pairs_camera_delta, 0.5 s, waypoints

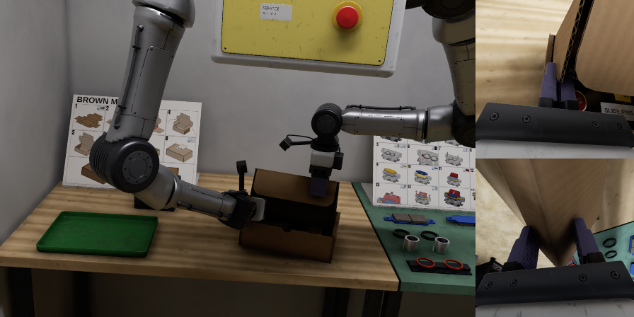R 206 70 1313, -6 93 35, 26 -33 91, 50. L 35 121 1360, 22 2 98, 97 14 -22, 2. Base. Camera 664, 6 -94 -33

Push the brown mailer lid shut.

R: position x=+1 y=+5 z=+4 rotation rx=+4.7 ry=+0.7 rz=-1.1 grip=-6 | L: position x=+0 y=-1 z=-2 rotation rx=-0.3 ry=-0.3 rz=-0.3 grip=+1 | base forward=+0 left=+0 turn_left=+0.0
